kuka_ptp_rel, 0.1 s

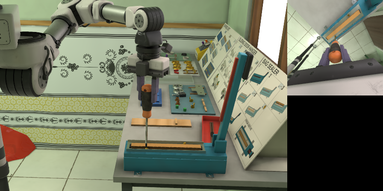R joints -67 109 73 131 65 90 -113, 576 -20 1061, 0 0 -100, 73 -69 0, 32. Torso joints 663. Base. Camera 311 -921 1423, 25 90 -36, 96 -27 1

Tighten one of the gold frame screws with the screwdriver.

PTP_REL {A1 -0.29, A2 1.01, A3 0.54, A4 0.02, A5 -0.50, A6 -0.93, A7 -5.95}
GRIP(22.0)
SET_torso({t1 -0.8})
